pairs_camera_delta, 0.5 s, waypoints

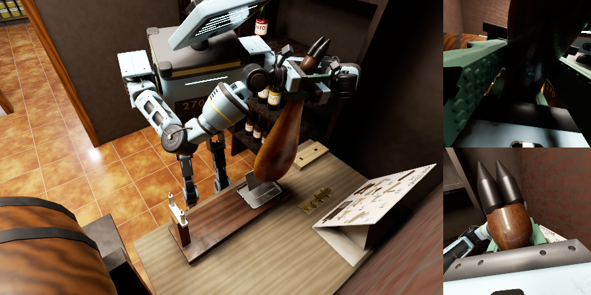R 301 -223 736, 99 -10 14, 17 68 -72, 42. L 198 -173 759, -97 15 -17, -23 -68 70, 41. Base. Camera 942, 1 -71 -70

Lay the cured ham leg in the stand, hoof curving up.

R: position x=+15 y=-15 z=+12 rotation rx=-0.4 ry=-1.3 rz=-0.2 grip=-10 | L: position x=-9 y=-4 z=+14 rotation rx=+0.0 ry=+2.6 rz=+0.4 grip=-10 | base forward=+0 left=+0 turn_left=+0.0
